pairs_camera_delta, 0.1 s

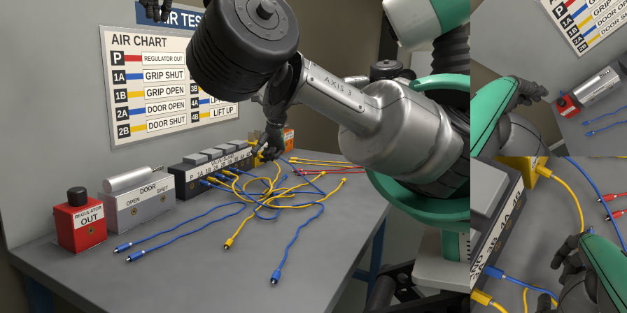R 73 14 1149, -55 83 -1, 47 32 82, 21, tips 16 21 107, 17 72 108, 7 43 71, -10 41 62, -22 40 55. L -86 -252 599, 0 96 26, 83 14 -54, 96, tips 15 12 123, 21 -106 124, 4 -106 125, -13 -107 122, -28 -104 102. Base. Camera 404, 0 -96 -27

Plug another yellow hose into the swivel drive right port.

R: position x=+25 y=-3 z=+23 rotation rx=+8.1 ry=-2.6 rz=-5.4 grip=-1 thumb thumb_x=+0 thumb_y=+0 thumb_z=+0 index index_x=+0 index_y=+0 index_z=+0 middle middle_x=+0 middle_y=+0 middle_z=+2 ring ring_x=+0 ring_y=+0 ring_z=+2 little little_x=+1 little_y=+0 little_z=+3 | L: position x=+0 y=+0 z=+0 | base forward=+0 left=+0 turn_left=+0.0
